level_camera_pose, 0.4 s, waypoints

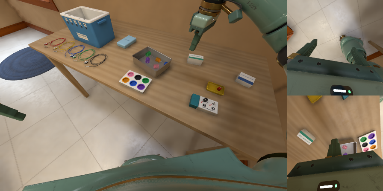R 218 237 411, 0 100 1, -70 0 -71, 0. L -444 284 99, 0 100 -1, 99 0 16, 110. Camera 430, 0 84 55, 100 0 0
R555559353500600501430500429000 L389571275500600499599500516110

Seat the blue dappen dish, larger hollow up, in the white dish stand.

R531576380499600500429500429000
